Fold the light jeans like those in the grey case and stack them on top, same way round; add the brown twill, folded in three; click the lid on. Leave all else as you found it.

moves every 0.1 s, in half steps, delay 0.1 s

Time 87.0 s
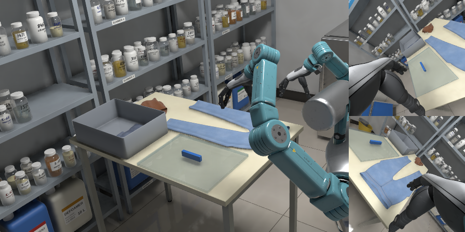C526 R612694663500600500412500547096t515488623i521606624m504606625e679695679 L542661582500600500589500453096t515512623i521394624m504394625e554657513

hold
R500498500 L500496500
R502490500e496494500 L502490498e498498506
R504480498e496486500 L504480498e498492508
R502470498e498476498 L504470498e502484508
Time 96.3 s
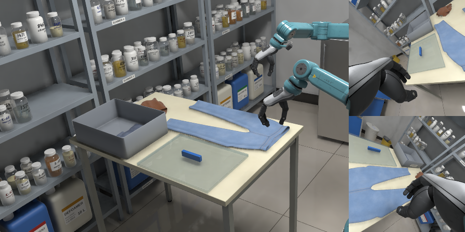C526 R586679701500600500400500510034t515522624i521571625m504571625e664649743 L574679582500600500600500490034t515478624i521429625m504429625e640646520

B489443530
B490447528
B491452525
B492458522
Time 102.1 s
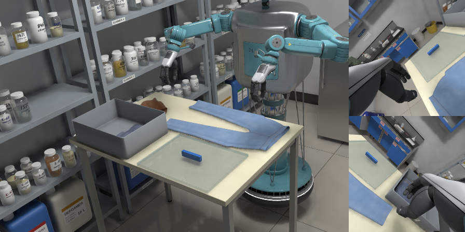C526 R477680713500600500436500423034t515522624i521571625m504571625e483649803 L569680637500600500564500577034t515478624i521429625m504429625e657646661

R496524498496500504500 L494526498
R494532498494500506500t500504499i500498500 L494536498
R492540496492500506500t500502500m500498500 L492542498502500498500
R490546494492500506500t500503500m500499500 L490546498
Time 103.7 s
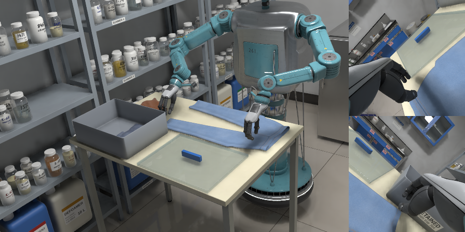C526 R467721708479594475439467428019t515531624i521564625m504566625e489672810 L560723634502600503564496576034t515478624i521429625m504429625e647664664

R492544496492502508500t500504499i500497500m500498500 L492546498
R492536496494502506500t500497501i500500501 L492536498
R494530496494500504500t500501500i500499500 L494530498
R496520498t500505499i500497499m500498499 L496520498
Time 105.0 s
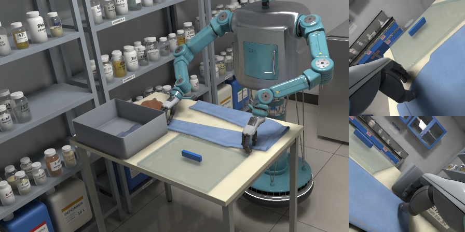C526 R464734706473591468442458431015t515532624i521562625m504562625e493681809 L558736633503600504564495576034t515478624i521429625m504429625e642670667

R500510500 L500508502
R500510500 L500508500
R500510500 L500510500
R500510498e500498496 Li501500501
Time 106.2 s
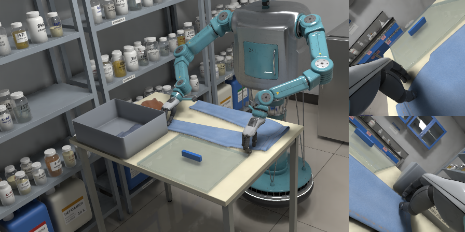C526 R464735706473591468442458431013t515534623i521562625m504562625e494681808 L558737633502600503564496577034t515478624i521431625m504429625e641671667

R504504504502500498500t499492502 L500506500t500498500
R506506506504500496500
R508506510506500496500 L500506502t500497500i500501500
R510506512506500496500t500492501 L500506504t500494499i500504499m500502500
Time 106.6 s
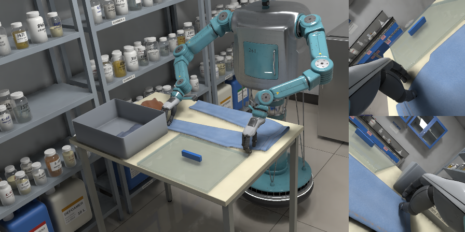C526 R465735707474592469441460430014t515533624i521562625m504562625e493680809 L558736633503600504564495577032t515477625i521430626m504429625e641670667

R510506512506500494500 L502506504t501489497i500508498m500504499
R512506514506500494500t500492502 L504506504t501483495i500512497m500506498
R512508514508500494500t500492502 L504504504t502482495i499512497m500506498
R512508514508500494500 L504502504t502482494i499512496m500507498
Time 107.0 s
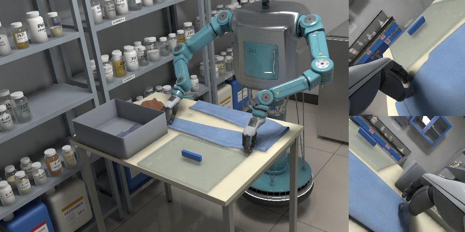C526 R468735710478594473439465429015t515532624i521562625m504562625e492678811 L558737634503600504564495576009t516462621i521441623m504434623e642671667

R510508514506500494500 L502500504t502484494i499511496m500507498
R510508512506500496500 L502500504t501489496m500506499
R508508510 L504500504t501490496i500509497m500505499
R506508508504500498500 Lt501491497i500510497
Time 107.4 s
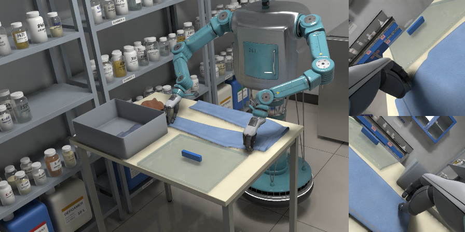C526 R469735712480595476438469428016t515531625i521562625m504562625e491677812 L559737635503600504564495576000t516454618i520445622m504441622e643671667

R502508504504500496500t500491501i500502500m500502500 L502500502t502489496i500512496m500504500e502494496
R500508500506500496500 L502500504t502488495i499513495m501504500e502494496
R498508498508500494500t499489501i500503500m500503500 L502500504t502487494i499514495
R496508496510500490500t499489501 L502502502t502487494i499515494m500504499
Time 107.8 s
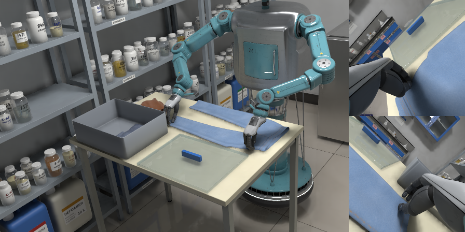C526 R469735712482596479438472427019t515530624i521564625m504564625e491677811 L559737636503600504564495576000t516452619i520445623m504445622e643670666

R496508496514500488500t499488500i500504500m500504500 L502502502t502486494i500516494
R496510496518498486500t500489500m500503500
R494510496518498484500t500488500i500504500m500504500 Lt503485493i499516493m500503499
R494510494518500484500e494478466 Lt503485493i498516493m501504499
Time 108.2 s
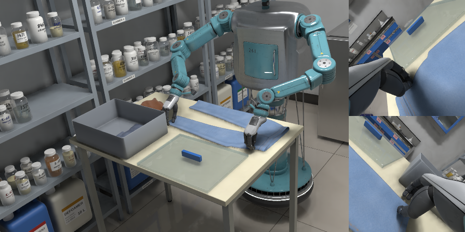C526 R469735711491599489436486424030t515523624i521567625m504567625e490674807 L560737636503600504564495576000t515452620i522446624m504447622e644670666

R496510494518500486500t500491500i500503500m500503500
R496510496516500488500 Li500517493
R498508496512500490500t500496500m500502500 Lt503484493m500504499
R498506498508500492500t500499501 Lt503484492i497516493
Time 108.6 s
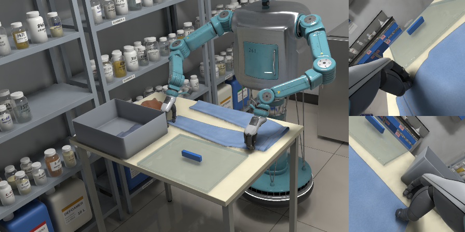C526 R468737710500600500435501424040t515515624i521571625m504571625e489670800 L560737636503600504564495576000t515452620i523447624m505448622e644670666

R500504500506500496500t500501501 Lt503483492i497516493
Rt500503501 Li498517492m500505498
Rt500504500 Li501519492
Rt500505500 Lt504482491
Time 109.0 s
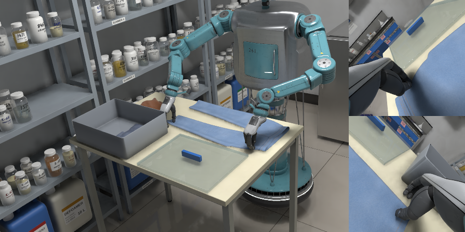C526 R468737710503600503435504424039t515517625i521571625m504571625e489669798 L559737636503600504564495576000t514453621i517446625m504448623e644670666

Rt500505500i500500501
Rt500505500 Li503519491
Lt505481491
Rt500503499i500501500
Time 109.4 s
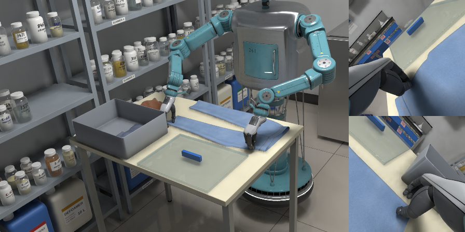C526 R468736710503600503435504424034t515522625i521571626m504571625e489669798 L560736636503600504564495576000t514453621i518446625m504449623e644670666

Rm500502500 Li501519491
Rm500502501 L500502502500500500500t504483492i501518492
L502496506496500504500t503495498i501509496m500499500
L504492510494500506500t501509502i500498499m500494501
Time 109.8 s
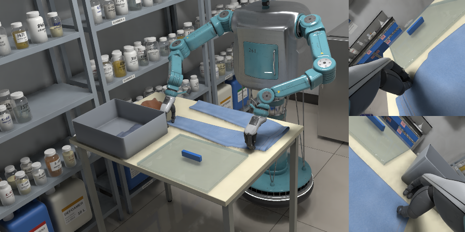C526 R468736710503600503435504424032t515524624i521571625m504571625e489669798 L560736636503600503564496576000t514452621i521447625m504449623e644670666

L506488512492500506500t501520503i500488500m500491501
Rt500499500 L506488512492500506500t500513503i500494500m500493502
L504488512494500506500t500513502i500491501m500491502
L502490510496500504500t500511501i500490501m500488501
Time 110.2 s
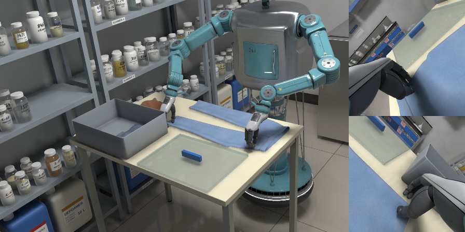C526 R468736710503600503435504424033t515523624i521571625m504571626e489669798 L561734639498600497564504576014t515468624i521438625m504439625e649670666

L502494504t500514500i500486500m500486500
Lm500489500
Ri500502500m500502500 Lm500494500
hold
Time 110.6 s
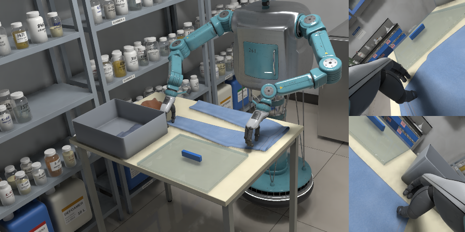C526 R468736710503600503435504424033t515523624i521571625m504571626e489669798 L561733639497600496564505576041t515481624i521425625m504425625e650670666

Rt500499500
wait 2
L498504500
Rt500499501m499501500 L498510500
L500516500
L500518498
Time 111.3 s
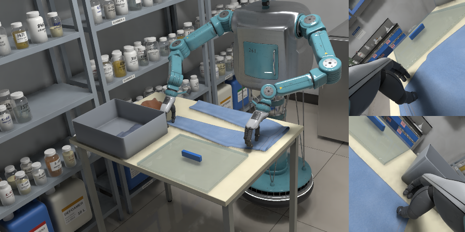C526 R468737710503600503435504424034t515522624i521571625m504571625e489670798 L561734640497600496564505576042t515482624i521424625m504425625e650671667

L500516498
L500512500
Rm500502500
Ri500501501 L500508500
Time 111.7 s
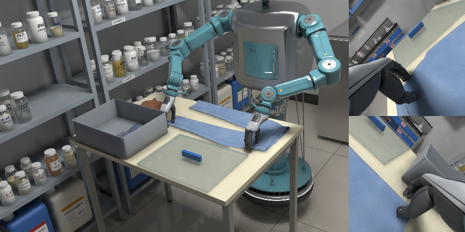C526 R468736710503600503435504424034t515522625i521572625m503571625e489669798 L561736639497600496564505576042t515482624i521424625m504425625e650672667

Rt500500499m501501500 Lt501499500
Lt501494500i500503500m500502500
L502508502498500502500t502485498i500509499m500505499
Ri501501500 L502506504t502476494i499515497m500508497
Ri500498500 L504506504t503472491i499518495m500511497
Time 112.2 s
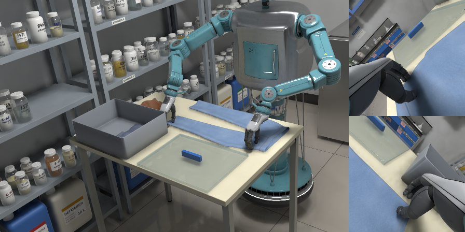C526 R468736710503600503435504424034t515522624i521571626m504572625e489669798 L561736640496600496564505576031t515474623i521430625m504428625e650672667

R500508500t500505500i500495499m500498500 L504506502t502480494i499513497m500509498
R502508502t501512498i500490498m500496499 L504502502498500502500t501490498m500507500
R502508504t502521495i499485496m500494498 L502500502t500500501i500502500
R504506506t502520494i499487496m500493498 L502500504t498518507i501492504m500496503
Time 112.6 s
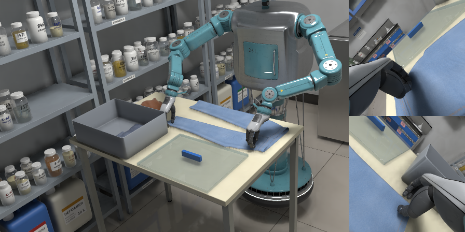C526 R468737710503600503435504424023t515529623i521565624m504569625e489670798 L562737640496600495564507576000t517453618i520443622m504438623e651673667

R504504506t502516495i499489497m500493499 L502500504t498518506i501492503m500496502
Rt501513495i500490497m500493499 L504500504498500500500t498512505
R502502504i500492498 L504504504t499508502i500498501m500501501
R504502504t501513495i500490497m500495499 L504506506t500503501i500503500m500504500
